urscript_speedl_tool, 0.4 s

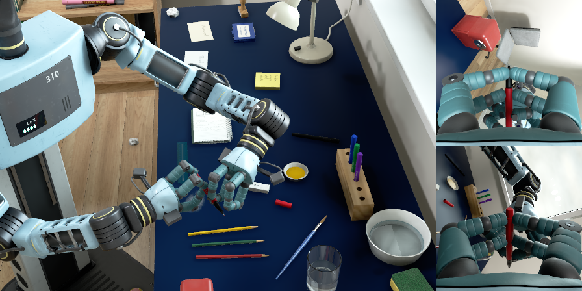R -61 901 927, 83 -5 55, 11 -96 -25, 3, tips 19 -9 108, 19 10 108, -19 10 108, -19 -10 108. L -40 923 858, -51 42 -75, -14 -90 -40, 0, tips 19 7 108, 19 -7 108, -19 -12 109, -19 11 109. Camera 1150, -3 66 75, 100 4 0

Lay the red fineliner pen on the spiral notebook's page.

speedl(in_tool([0.000, 0.000, 0.000, 0.00, 0.00, 0.00]), a=5) # right
rq_move(206) # right
set_thumb([0.000, -0.062, 0.024]) # right
set_index([0.000, 0.080, 0.049]) # right
set_middle([0.000, 0.079, 0.051]) # right
set_ring([0.000, -0.079, 0.051]) # right
speedl(in_tool([0.000, 0.000, 0.000, 0.00, 0.00, 0.00]), a=5) # left
rq_move(255) # left
set_thumb([0.000, 0.000, 0.000]) # left
set_index([0.000, 0.000, 0.000]) # left
set_middle([0.000, 0.000, 0.000]) # left
set_ring([0.000, 0.000, 0.000]) # left
